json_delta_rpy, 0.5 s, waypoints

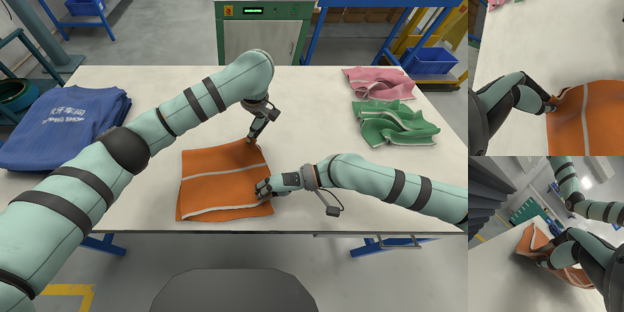R 363 -74 824, 0 47 -88, 1 88 47, 2, tips 13 29 106, 18 45 106, 5 44 107. L 508 -52 881, -34 31 -89, -66 59 46, 3, tips 12 -27 106, 14 -42 105, 3 -43 107. Base. Head 0 46. Camera 166 -2 1306, 56 0 -83, 0 -100 0

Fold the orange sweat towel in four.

{"right": {"position": {"x": -2.1, "y": 14.2, "z": 37.7}, "rotation": {"roll": -11.3, "pitch": 0.0, "yaw": 0.0}, "grip": 0.00, "thumb": {"thumb_x": 1.9, "thumb_y": 22.5, "thumb_z": -8.2}, "index": {"index_x": -1.3, "index_y": -13.4, "index_z": -5.4}, "middle": {"middle_x": -0.3, "middle_y": -10.1, "middle_z": -5.1}}, "left": {"position": {"x": 2.1, "y": 10.2, "z": 6.7}, "rotation": {"roll": -3.3, "pitch": -3.3, "yaw": -11.3}, "grip": 0.00, "thumb": {"thumb_x": 3.2, "thumb_y": -24.6, "thumb_z": -8.9}, "index": {"index_x": 2.3, "index_y": 12.1, "index_z": -5.3}, "middle": {"middle_x": 1.2, "middle_y": 8.1, "middle_z": -4.6}}, "base": {"forward": 0.1, "left": 0.0, "turn_left": 0.0}, "head": {"pan": 0.0, "tilt": -0.1}}
